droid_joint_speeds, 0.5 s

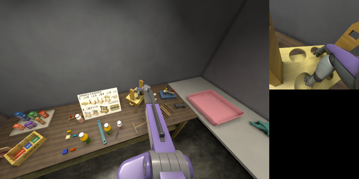R joints 18 79 168 28 -47 -20, 774 -131 93, 3 28 -96, 100 -10 0, 80, tips 15 0 122, 24 95 122, 6 95 123, -8 31 77, -18 31 68. Torso joints 691. Base. Camera 36 144 897, 70 -23 -67, -31 -95 0

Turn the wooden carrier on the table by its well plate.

[0.05, 0.15, -0.036, -0.03, -0.15, 0.04, 0.13, 0.000, 0.000, 0.000, 0.000, 0.000, 0.000, 0.000, 0.000, 0.000, 0.000, -0.001, 0.002, -0.001, 0.003, 0.003, 0.000, 0.000, 0.000, 0.000]
